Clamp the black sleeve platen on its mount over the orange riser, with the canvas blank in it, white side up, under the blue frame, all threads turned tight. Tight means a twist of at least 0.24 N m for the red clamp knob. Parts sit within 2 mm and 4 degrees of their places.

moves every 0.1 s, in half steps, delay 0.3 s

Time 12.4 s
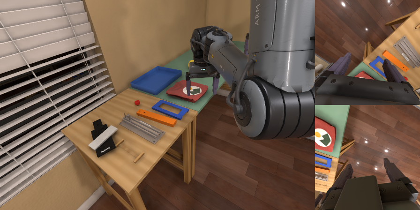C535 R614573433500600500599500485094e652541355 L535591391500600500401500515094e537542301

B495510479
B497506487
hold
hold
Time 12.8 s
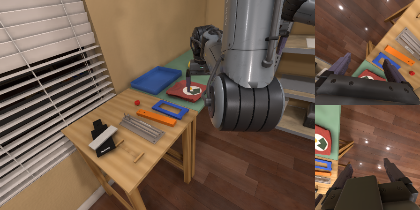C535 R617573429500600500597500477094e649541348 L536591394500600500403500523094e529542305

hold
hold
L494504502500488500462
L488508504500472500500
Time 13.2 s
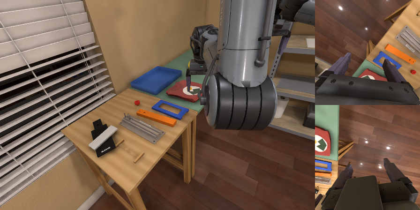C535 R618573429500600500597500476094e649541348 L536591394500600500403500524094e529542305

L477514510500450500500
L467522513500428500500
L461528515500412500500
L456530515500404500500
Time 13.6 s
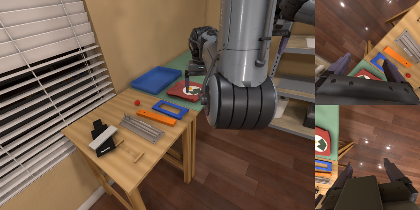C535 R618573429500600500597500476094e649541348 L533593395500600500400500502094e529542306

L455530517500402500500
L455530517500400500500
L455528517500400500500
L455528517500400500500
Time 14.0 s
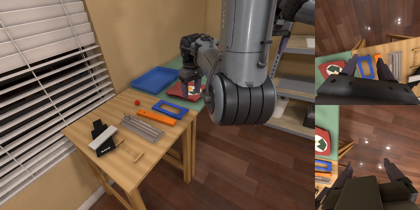C535 R618573429500600500597500476094e649541348 L523600399501600500430500429056e532544311

L455530517498402501500
L455530517498402501500
L453530518501400502500
L455530517501400502500
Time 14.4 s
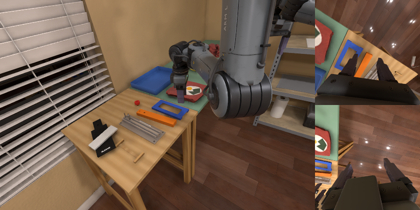C535 R618573429500600500597500476094e649541348 L513607403501600500500500400056e535547320

L455530517498402501500
L453528518498402501500
L453528518501400502500
L455530517501402502500
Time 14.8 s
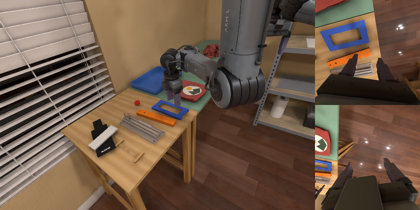C535 R618573429500600500597500476094e649541348 L502613407501600500570500428056e540549333

L456530515500402500500
L453530518498402501500
L455530517498402501500
L455528517500402503500
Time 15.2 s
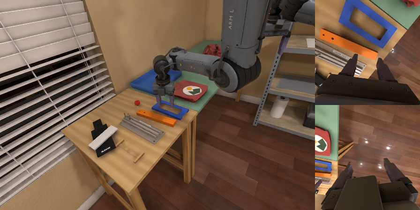C535 R618573429500600500597500476094e649541348 L494619410501600501599499488056e548548354

L454530515500404503500e488472577
L456530515500412500500e477474565
L466528511500432500500e476480548
L479524508501454502500
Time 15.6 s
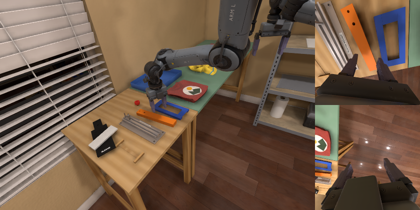C535 R618573429500600500597500476094e649541348 L483627414500600500576500566056e549541374

L490518503500476503500
L496510501498492501500
hold
hold
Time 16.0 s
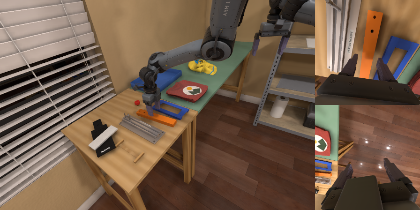C535 R618573429500600500597500476094e649541348 L479632416500600500553500585056e544538382

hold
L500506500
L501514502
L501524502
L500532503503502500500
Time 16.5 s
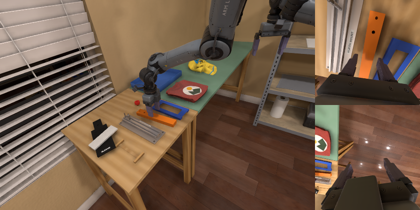C535 R618573429500600500597500476094e649541348 L479632416500600500553500585056e544538382

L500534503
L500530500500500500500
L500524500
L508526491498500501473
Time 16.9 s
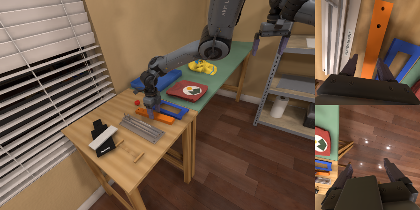C535 R618573429500600500597500476094e649541348 L479638416500600501553500585056e542538383

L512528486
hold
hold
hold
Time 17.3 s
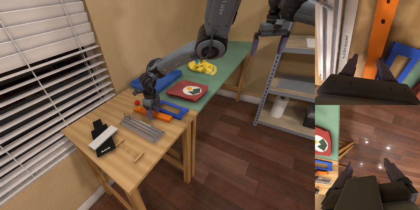C535 R617573429500600500597500476094e649541348 L478639418501600503553497585056e541538383

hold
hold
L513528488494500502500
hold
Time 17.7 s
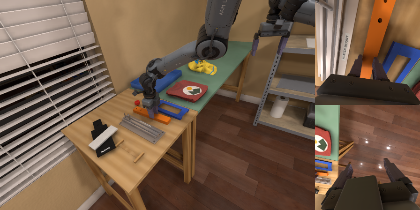C535 R617573429500600500597500476094e649541348 L477639418501600503553497585031e541538383

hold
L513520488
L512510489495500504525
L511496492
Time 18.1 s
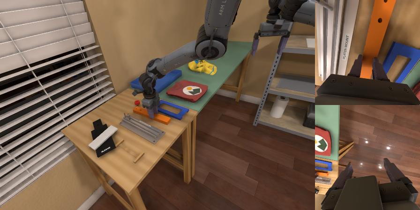C535 R617573429500600500597500476094e649541348 L477639418501600502553497585031e540538383

L502482499
L488474511498502501500
L480478517500504500500
L477484520500504500500
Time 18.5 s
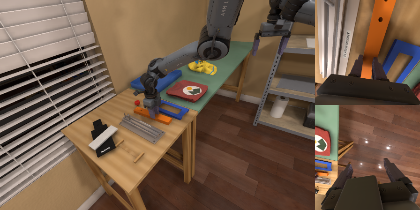C535 R618573429500600500597500476094e649541348 L479637417500600501553499585029e542538383

L477486523498504501500
L482490519500504500500
L488494511
L497498502500502500500
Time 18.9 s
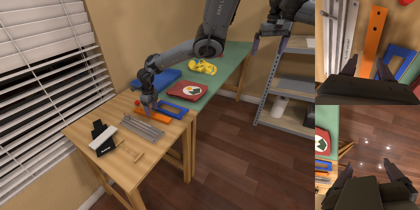C535 R618573429500600500597500476094e649541348 L474633421500600500556500583056e537536386

L498500501
hold
hold
hold
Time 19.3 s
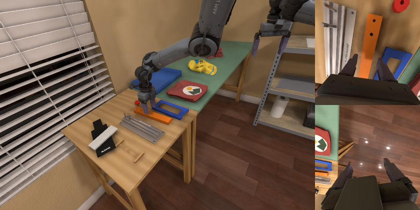C535 R618573429500600500597500476094e649541348 L473632423500600501557500582056e536536386

L503504498
L505512496500498500500
L506524495
L505532496500498500500
L505534496
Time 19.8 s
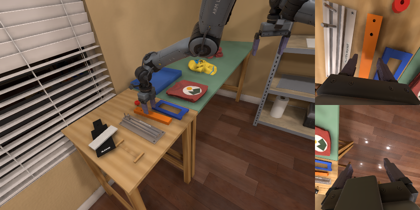C535 R618573429500600500597500476094e649541348 L473634422500600501557500582056e536536386

L500530497
L500522500
L500512500
L500504500
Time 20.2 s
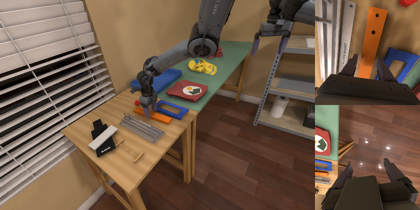C535 R618573429500600500597500476094e649541348 L474641422500600500556500583056e533536386

L500502500
L500500500500500500473
L500500500
hold
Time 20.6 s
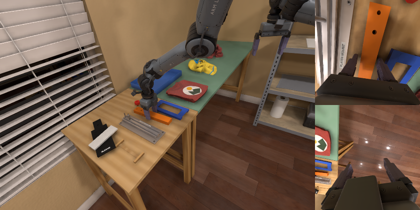C535 R618573429500600500597500476094e649541348 L474642422500600501556500583056e532536386

hold
hold
hold
hold
hold
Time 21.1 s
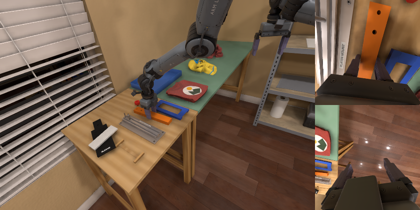C535 R618573429500600500597500476094e649541348 L474642422500600501556500583039e532536386

L500484500
L500464500e519504496
L497436500e525504493
L496418495e525504493
L489426486500502500500
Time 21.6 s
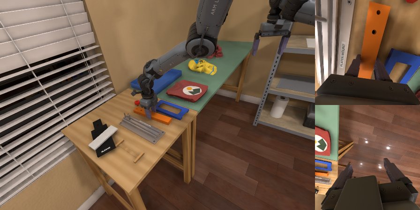C535 R618573429500600500597500476094e649541348 L474638422500600501556500583039e535536386

L481446472500504500500
L465472451500506500500
L456490438500506500500
L455500434500506500500
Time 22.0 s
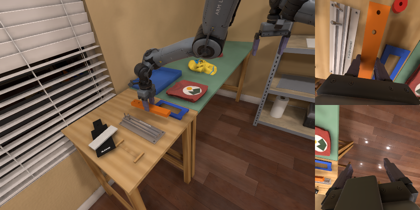C535 R618573429500600500597500476094e649541348 L472625419500600501557500582039e539538383

L457502440500506500500
L467506453500506500500
L476508468
L490506483
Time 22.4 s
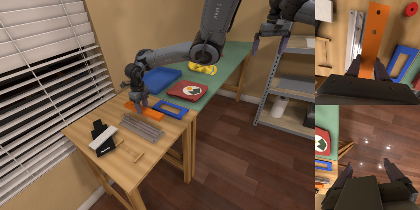C535 R618573429500600500597500476094e649541348 L462623404500600501561499579039e534541377

L496504495
hold
hold
hold
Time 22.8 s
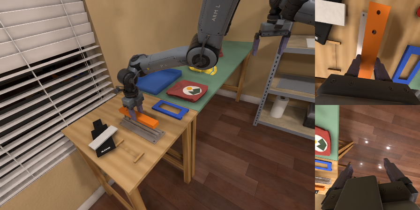C535 R618573429500600500597500476094e649541348 L459624400500600501562499578039e532542375

hold
L500500500499502498500
L500502500
L500504500500500500500
L500506500
L500508500
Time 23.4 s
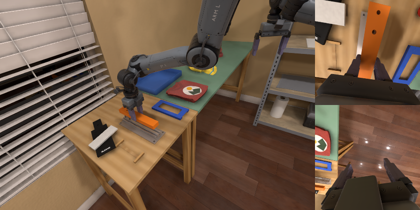C535 R618573429500600500597500476094e649541348 L459625400500600500563499578039e531542375

L500508500
hold
L500502500
hold
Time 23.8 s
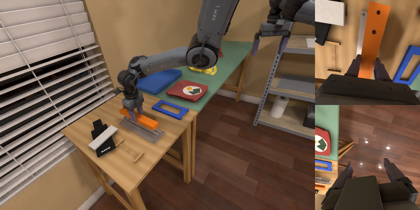C535 R618573429500600500597500476094e649541348 L458626400500600501563499578039e532541376

hold
hold
hold
L500500500
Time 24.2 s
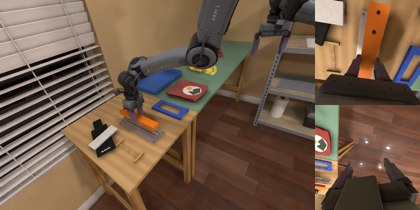C535 R618573429500600500597500476094e649541348 L459627400500600501563499578039e532541376

L501504502
L501512502
L500520500
L500526500
L500528500
L500526500
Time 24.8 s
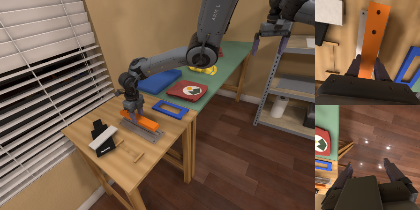C535 R618573429500600500597500476094e649541348 L459630400500600501563499578039e532541377

L500518500
L500510500
L500504500
hold
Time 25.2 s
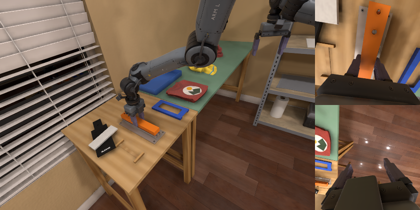C535 R618573429500600500597500476094e649541348 L459635400500600501563499578039e530540378

hold
L500502500501500502516
hold
hold
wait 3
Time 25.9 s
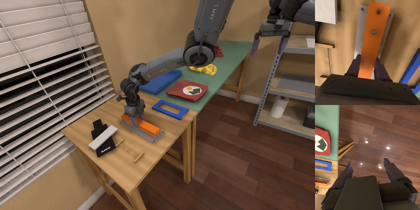C535 R618573429500600500597500476094e649541348 L459636400501600500563500578040e529540378

hold
hold
L499482498500500500516e507506490
L496462498500504500500
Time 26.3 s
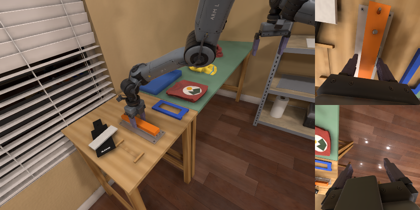C535 R618573429500600500597500476094e649541348 L459636400500600501563500578055e530540378

L480444493501520502500
L460432487503536500500
L439436479503556500500
L422444474504572499500
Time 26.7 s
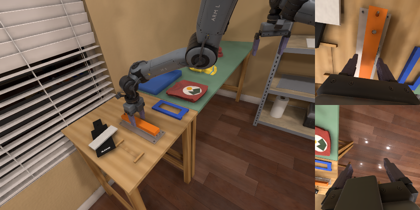C535 R618573429500600500597500476094e649541348 L456626399499600501570499571060e531542374

L415448471503580498500
L414446470503582498500
L416446468505582496500
L416448468505580496500
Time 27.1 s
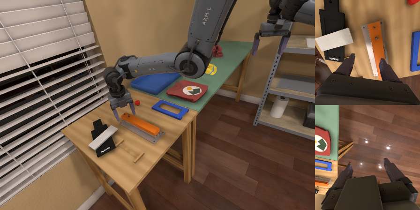C535 R618573429500600500597500476094e649541348 L441615394501600503595498531071e518544364

L417450470505578496500
L424452472503574498500
L440462477503558498500
L458476484502540499500
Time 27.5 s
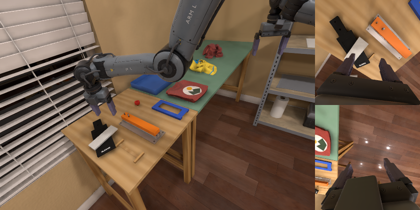C535 R618573429500600500597500476094e649541348 L420602387507600504593495463071e502540359

L478488491500522500500
hold
hold
hold
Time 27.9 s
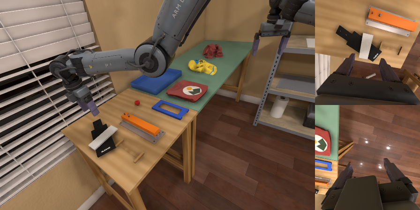C535 R618573429500600500597500476094e649541348 L412597384509600502580494440071e493535358

hold
R500504500 L500504500
R500514500e500514500 L500514500e502514499
R500528500e500530500 L500528500e502530499
R500540500e500540500 L500540500e500540500
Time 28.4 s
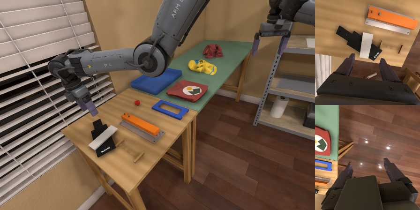C535 R618573429500600500597500476094e649541348 L412598384509600503580495440071e493535358

R500548500e499542498 L500550500e500540503
R500548500e500542497 L500548500e501540502
R500542500e500540500 L500542500e500540500
R500542500e500540500 L500542500e500540500
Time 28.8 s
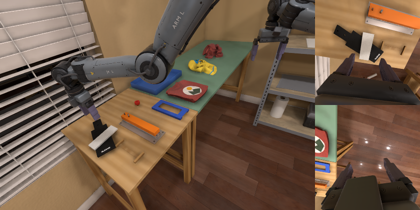C535 R618583429500600500597500476094e649549347 L412608384509600503580494440071e493543358

R500540500e500540500 L498540501e500540500
R500538500e500540500 L500538500e500540500
R500538500e500540500 L500540500e500540500
R500538500e500540500 L500540500e500540500
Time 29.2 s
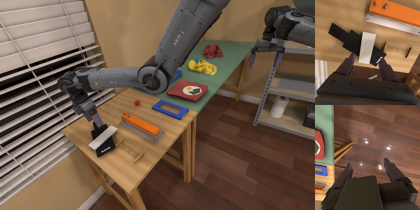C535 R618591429500600500597500476094e649558347 L412616384509600503580495440071e493552358

R500540500e500540500 L500540500e500540500
R500538500e500540500 L500536500e502540499
R500528500e501538502 L500528500e500540497
R500514500e502528503 L500516500e500530497
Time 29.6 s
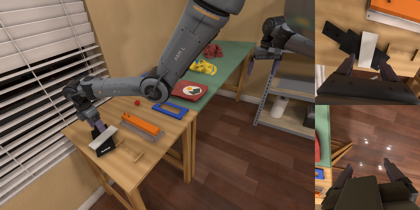C535 R618600429500600500597500476094e649566347 L412625384509600503580495440071e493561358

R500504500 L500504500
hold
hold
hold
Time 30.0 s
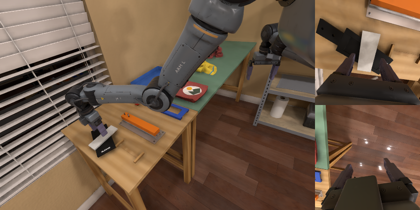C535 R618604429500600500597500476094e649572348 L412629384509600503580495440071e493567358

L500504500
L501512502
L501524502503500500500
L501538502
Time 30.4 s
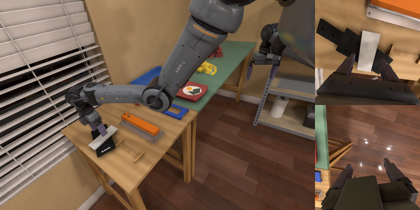C535 R618604429500600500597500476094e649572348 L412629384509600502580495440071e493567358

L503544500
L503532500
L501518502
L500508500
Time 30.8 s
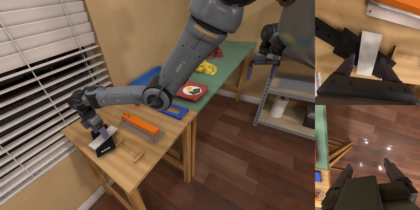C535 R618604429500600500597500476094e649572348 L413637384509600504580495440071e493566359

hold
hold
L500500500500500500480
hold
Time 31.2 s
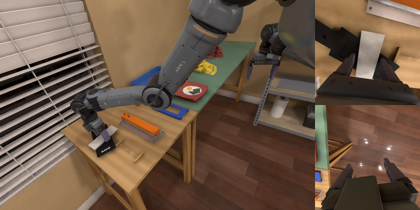C535 R618604429500600500597500476094e649572348 L413639384509600504580495440071e493566360

hold
hold
hold
hold
L501500502500500500496
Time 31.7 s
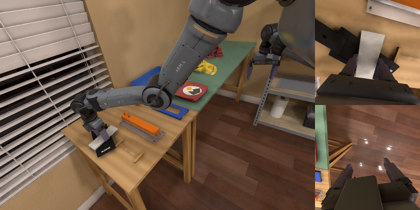C535 R618604429500600500597500476094e649572348 L413639384509600504580495440055e493566360

hold
L500500500
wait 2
L500486500
L500468500
L502444503500498500500
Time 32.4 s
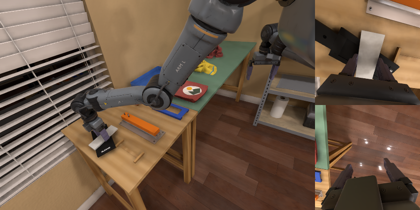C535 R618604429500600500597500476094e649572348 L413639385509600504580495440055e493566360

L510430507500492500500
L528442517500480500500
L543466527500468500500
L560486540498456501500
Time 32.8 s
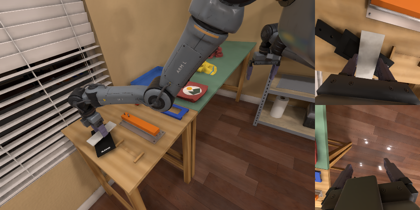C535 R618604429500600500597500476094e649572348 L414627385508600504581496442055e496568358

L568496547497448502500
L575500549498444501500
L575502549498444501500
L575502549497444500500
